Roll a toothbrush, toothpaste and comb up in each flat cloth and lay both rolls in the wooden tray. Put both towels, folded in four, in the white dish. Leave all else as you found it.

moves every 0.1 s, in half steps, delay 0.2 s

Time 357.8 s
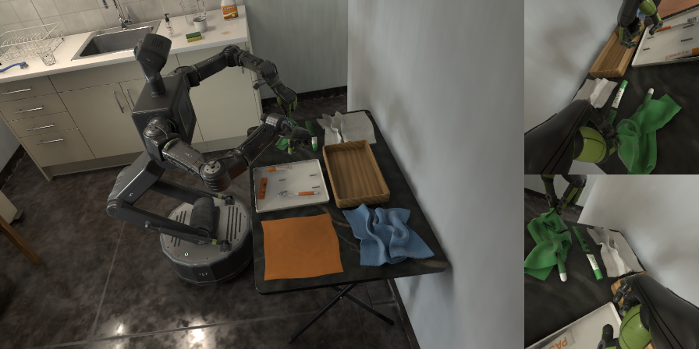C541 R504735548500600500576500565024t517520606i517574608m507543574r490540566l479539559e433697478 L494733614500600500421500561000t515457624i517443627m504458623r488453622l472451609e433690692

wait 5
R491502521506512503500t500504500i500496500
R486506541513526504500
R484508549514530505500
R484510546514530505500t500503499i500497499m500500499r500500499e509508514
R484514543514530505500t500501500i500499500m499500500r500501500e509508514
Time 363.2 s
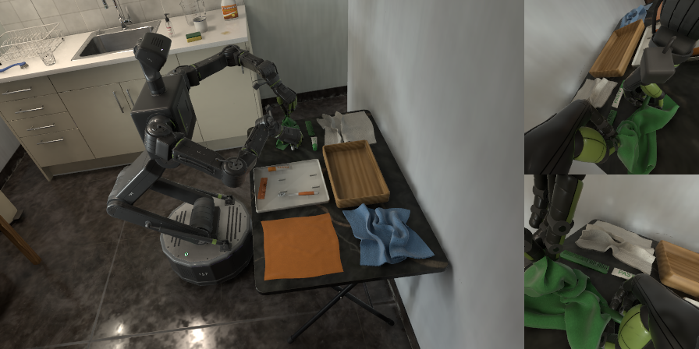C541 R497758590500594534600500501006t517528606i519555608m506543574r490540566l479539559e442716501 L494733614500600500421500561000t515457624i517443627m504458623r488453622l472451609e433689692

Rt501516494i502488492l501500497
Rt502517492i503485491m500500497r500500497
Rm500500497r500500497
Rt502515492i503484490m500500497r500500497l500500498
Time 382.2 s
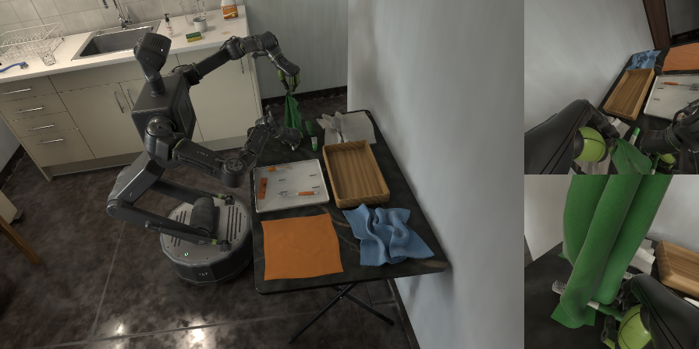C541 R497758590500594534600499501002t518533606i518556609m507545563r490543556l478542551e442716501 L499693595500599483421510561000t511453622i520446627m503454624r488453622l472451609e441674678

hold
hold
L499498499
hold
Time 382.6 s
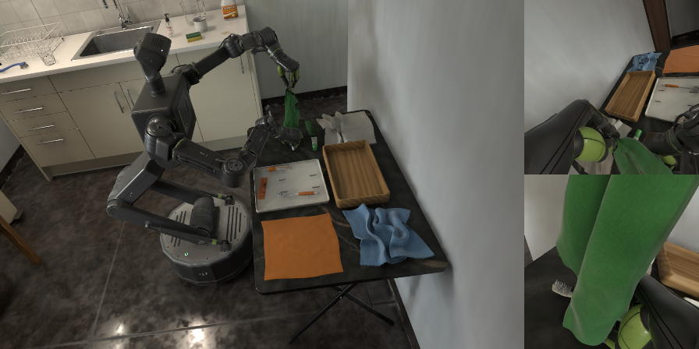C541 R497758590500594534600499501002t518533606i518556609m507545563r490543556l478542551e442716501 L499689595500599483421510561000t511453622i520446627m503454624r488453622l472451609e441672677

hold
hold
hold
hold
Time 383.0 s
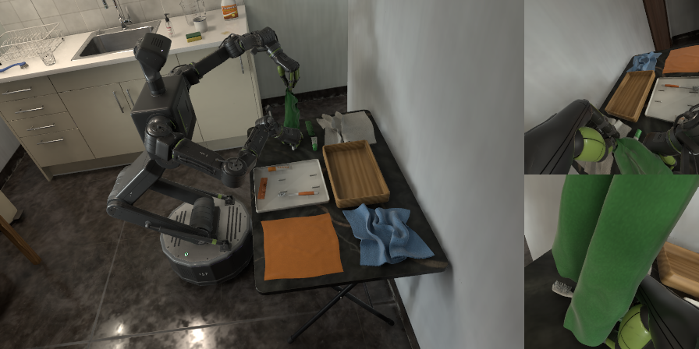C541 R497758590500594534600499501002t518533606i518556609m507545563r490543556l478542551e442716501 L499689595500599483421510561000t511453622i520446627m503454624r488453622l472451609e441672677

L499490501
L499480501
L497476500
L497478500
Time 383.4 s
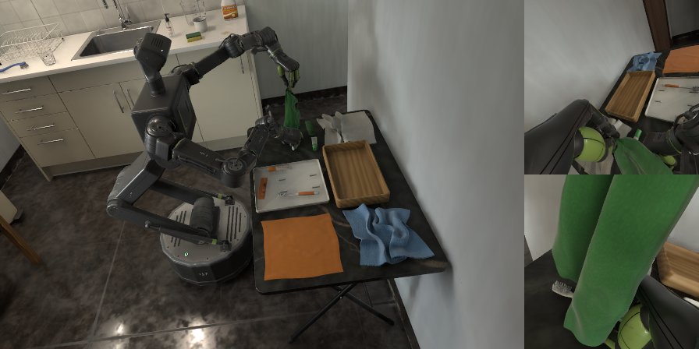C541 R497758590500594534600499501002t518533606i518556609m507545563r490543556l478542551e442716501 L499688596500599483421510561000t511453622i520446627m503454624r488453622l472451609e441671677

L500478500
L500478500
L497478500
L497478500
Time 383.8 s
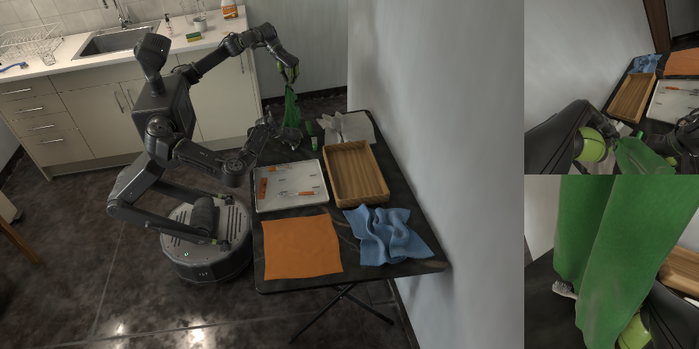C541 R497758590500594534600499501002t518533606i518556609m507545563r490543556l478542551e442716501 L499684596500599483421510561000t511453622i520446627m503454624r488453622l472451609e441669676

hold
L497494500
hold
hold
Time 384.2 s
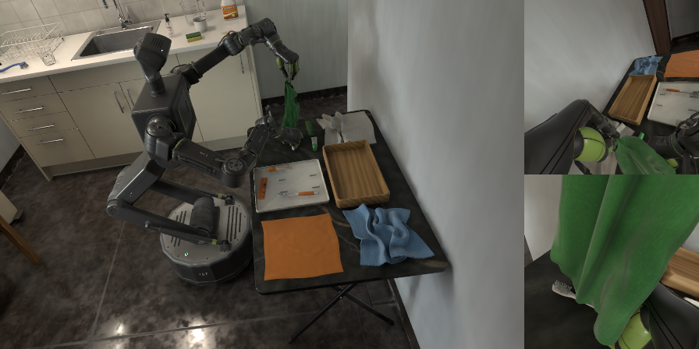C541 R497758590500594534600499501002t518533606i518556609m507545563r490543556l478542551e442716501 L499681596500599483421510561000t511453622i520446627m503454624r488453622l472451609e441668675

hold
hold
hold
hold
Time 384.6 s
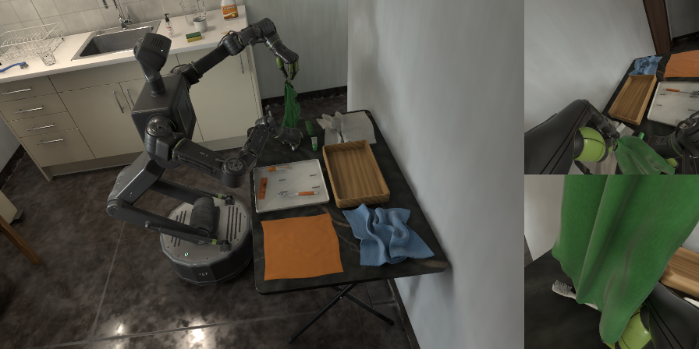C541 R497758590500594534600499501002t518533606i518556609m507545563r490543556l478542551e442716501 L499680596500599483421510561000t511453622i520446627m503454624r488453622l472451609e441668675

hold
hold
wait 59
R497498500 L492488512506494500500
R497492497e503490500 L484478523513488501500
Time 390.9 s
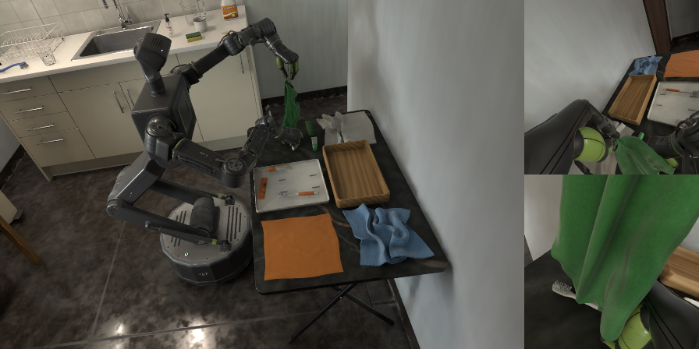C541 R497758590500594534600499501002t518533606i518556609m507545563r490543556l478542551e442716501 L499681596500599483421510561000t511453622i520446627m503454624r488453622l472451609e441668675

R497484494e501486493 L480472527516488501500
R498478487 L480472527516488501500
R499476480 L480474527516488501500
R501474473 L482476525516488501500
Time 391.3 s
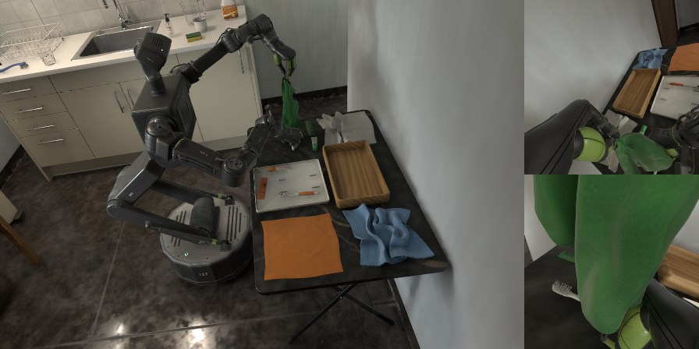C541 R497756589500594534600500501002t518533606i518556609m507545563r490543556l478542551e442714500 L496676601500600492417505555000t511453622i520445627m503454624r488453622l472451609e438662676

R500478467 L489484514
R502484463
R502488460 L497498500
R503492456
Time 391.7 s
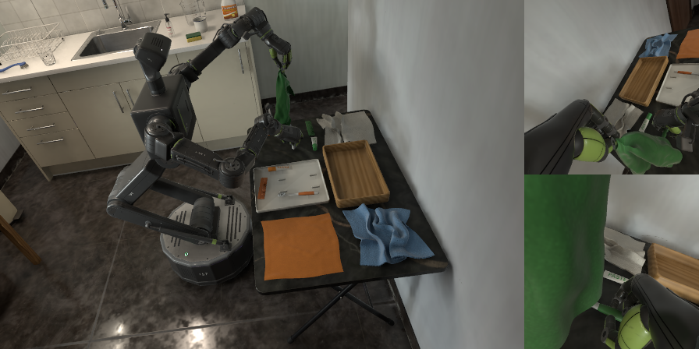C541 R497752583500594534600500501002t518533606i518556609m507545563r490543556l478542551e440712494 L494673606500600500413500550000t511453622i520445627m503454624r488453622l472451609e437659676

R504494449
R504494443e478486460
R505494439
R507494435
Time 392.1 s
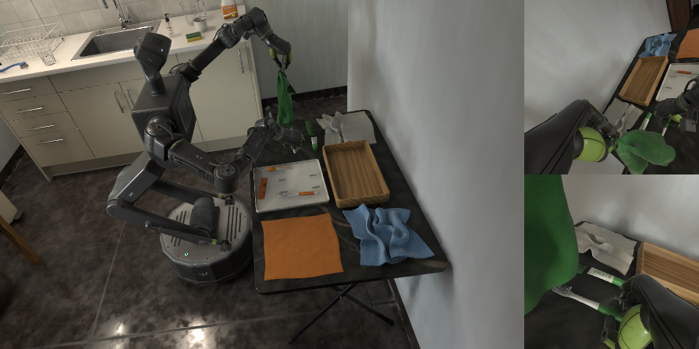C541 R499751573500594534600500501002t518533606i518556609m507545563r490543556l478542551e436710486 L494673606500600500413500550000t511453622i520445627m503454624r488453622l472451609e437659676

R506496432
R505496431
R504496432
R505496433
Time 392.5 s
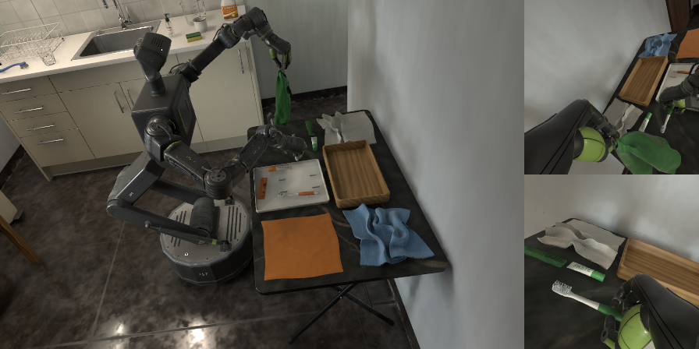C541 R500750558500594534600500501002t518533606i518556609m507545563r490543556l478542551e429708477 L494673606500600500413500550000t511453622i520445627m503454624r488453622l472451609e437659676

R505496439
R503498445
R500500448e474488475
R499502452e478488479
